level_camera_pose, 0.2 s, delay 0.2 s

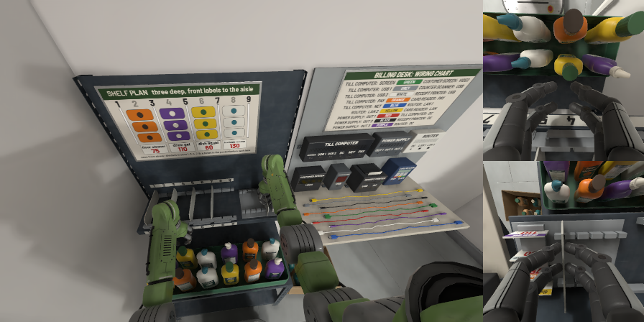R 129 700 502, 0 100 2, -99 0 -11, 1, tips 18 -9 147, 18 8 147, -18 8 147, -18 -9 147. L -280 780 337, -1 100 5, -99 0 -11, 20, tips 19 18 147, 18 -18 147, -18 -17 146, -18 18 146. Base. Camera 1692, 0 65 76, 100 0 0
R532675376500600502401500489001t500500500i500500500m500500500r500500500 L430695334499600505401500489020t500500500i500500500m500500500r500500500 B500500500

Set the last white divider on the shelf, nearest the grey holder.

R531668375500600502401500489000t500525486i500466478m500468480r500534479 Lr500501500
